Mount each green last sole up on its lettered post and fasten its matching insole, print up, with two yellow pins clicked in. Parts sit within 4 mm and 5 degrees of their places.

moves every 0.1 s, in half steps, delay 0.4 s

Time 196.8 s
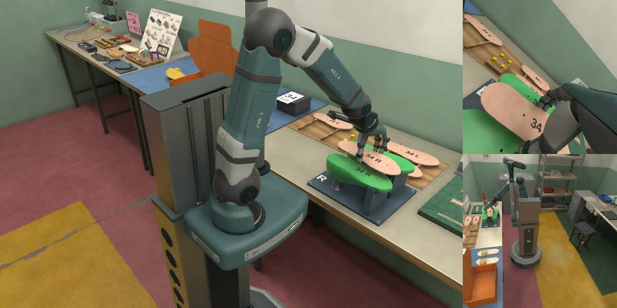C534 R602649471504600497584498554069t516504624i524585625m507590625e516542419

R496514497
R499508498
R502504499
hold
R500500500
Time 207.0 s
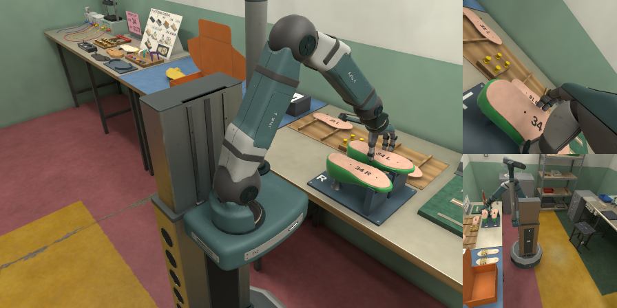C534 R614655481508600494580497561069t515505624i524587625m507591625e530548428

R505474533500494500500t500509500i500493500m500494500
R509470556499492503500t500515500i500487500m500488500
R513468576499490503500t500514500i500487500m500488500
R513472596499486503500t500513500i500487500m500488500
R513478605499486503500t500511500i500488500m500488500
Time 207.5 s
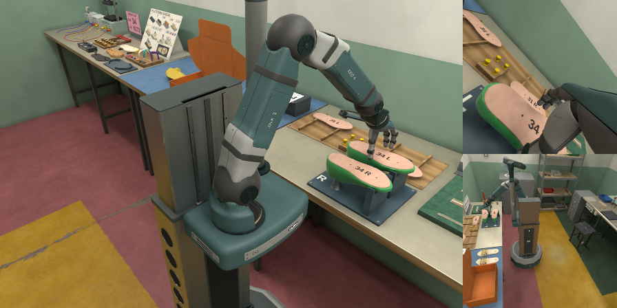C534 R614651482508600494579497562082t515498624i524594625m507597625e529547428

R506496604501488502500t500510500i500488500m500488500
R497514595502492504500t500509500i500495500m500488500
R487538582504496505500t500507500i500495500m500495500
R478558569506498504500t500502500m500495500
R471572550506502504500t500502500m500497500
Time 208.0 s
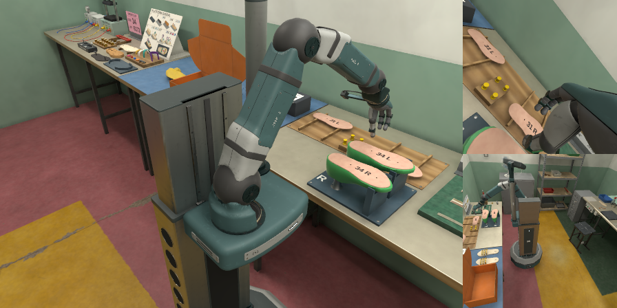C534 R618644503506600494572500569046t515517624i524576625m507580625e534552436

R467578534507504505500
R473570522t500503499i500498499m500498499
R481556516504502503500t500501500i500499500m500499500
R488538508t500503500i500498500m500498500
R495522503t500499500i500501500m500499500
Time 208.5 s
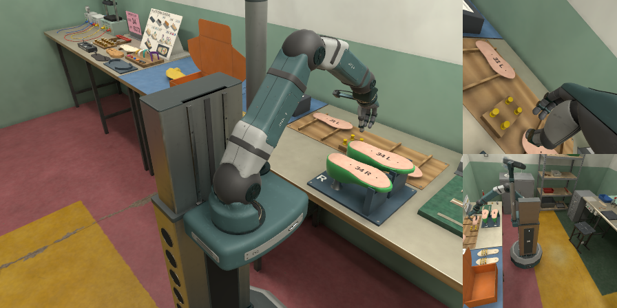C534 R616653522503600497569500572028t515526624i524568625m507569625e540561448

Rt500499500i500501500m500501500
hold
hold
R500506500
R500512500
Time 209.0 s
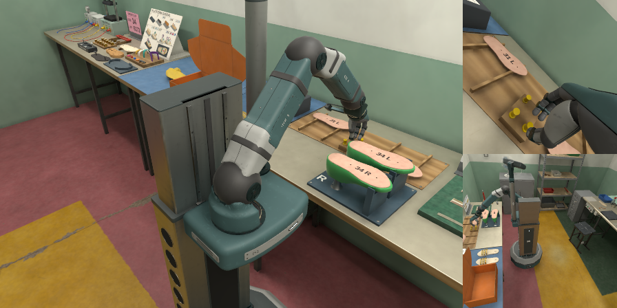C534 R610669527500600500571500571022t515528624i524565625m507566625e542565453

R500520500
R500524500t500503500i500496500m500495500
R500522500
R502516499m500495500
Rt500503500i500497500
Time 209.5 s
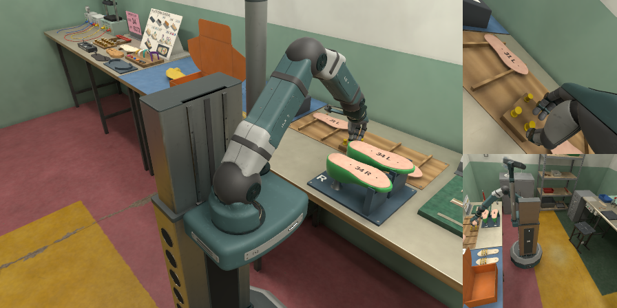C534 R610670527500600500571500571025t515527624i524567625m507567625e542566453

hold
Rt500500501i499500500m500499500
Rt500504499i500498499m500497499
Rt500503500i500496500m500495500
Rt500504500i501497500
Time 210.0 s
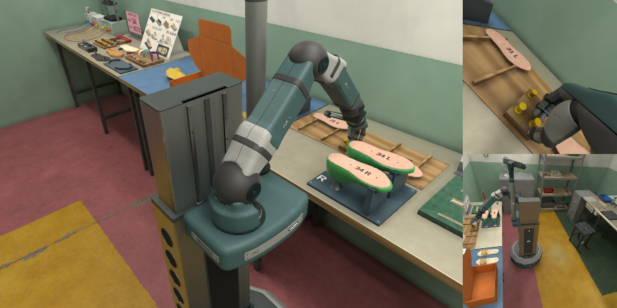C534 R611675527500600500571500571017t515530624i524563625m507562625e544568455

Ri500497501m500496501
Rt500503500i500496500m500495500
Rt500499500i500496500m500500499
Ri500495500m500501499
Ri500495500
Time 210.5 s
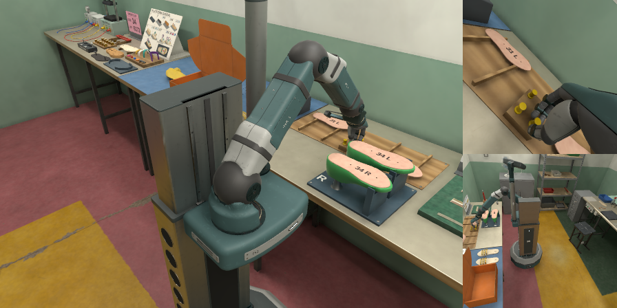C534 R611675527500600500571500571009t515534624i524559625m507557625e544568455

Rt500502500i500499500m500499500
Rt500506499i499499499m500497500
Rt500505499i499500499
Ri499498499
R500496500m499497499
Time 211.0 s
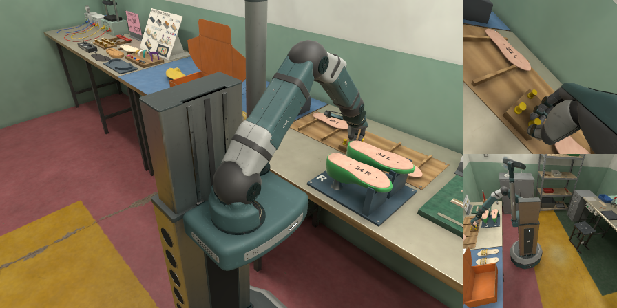C534 R611675527500600500571500571007t515533624i524553626m507557625e544568455

R500488500t500504499
R498476496
R495466489
R494452478500502500500
R491438469500504500500
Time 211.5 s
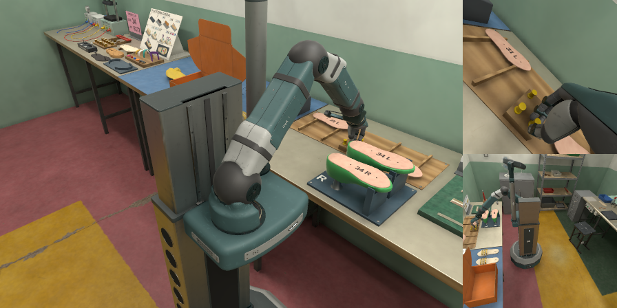C534 R611674527500600500571500571005t515534624i524554625m506556626e544568455

R487428455500504500500
R483422442500506500500
R478422433500506500500
R474426428500506500500t500506498m500497498
R470440421498508501500i500497499
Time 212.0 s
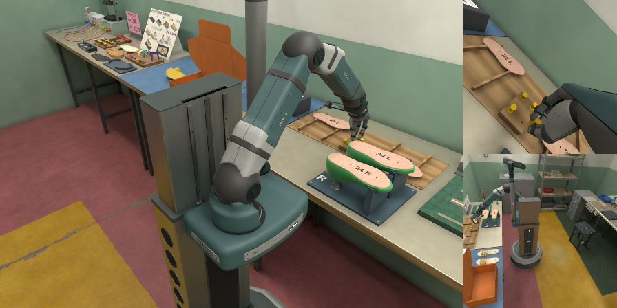C534 R609662522500600500572500570005t515534624i524554625m506555625e539561449

R467456414498508501500t499507498m500496498
R463472407498510501500
R462486403498510501500
R461498401498512501500
R462508403498512501500
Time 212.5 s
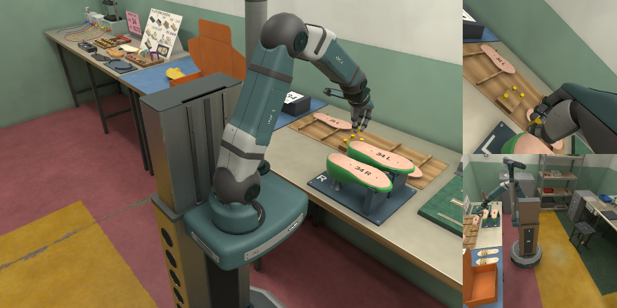C534 R602644503501600501576499565004t516535624i524554625m506555625e526548433

R467516414498512501500
R474518428498512501500
R482518449499508503500t500505499i499498499
R490516465498506501500t500504499i499499499
R495514480i499499500m500497499
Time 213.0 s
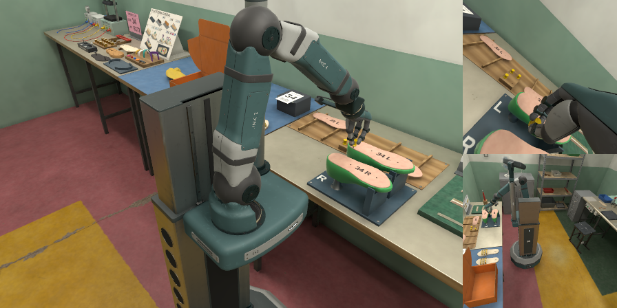C534 R592642481501600501582499558004t515535624i524553625m506556625e510541418

R500508491
R501504497
hold
hold
R502502499
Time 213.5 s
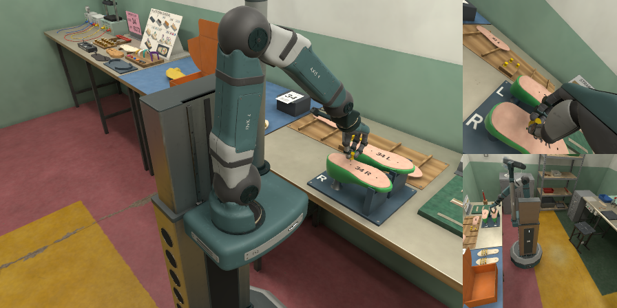C534 R587646468500600500585500552005t515535624i524554625m506556625e505540413

R502506499
R502510499500502500500
R502512499
R502514499
R500514500
R498514501
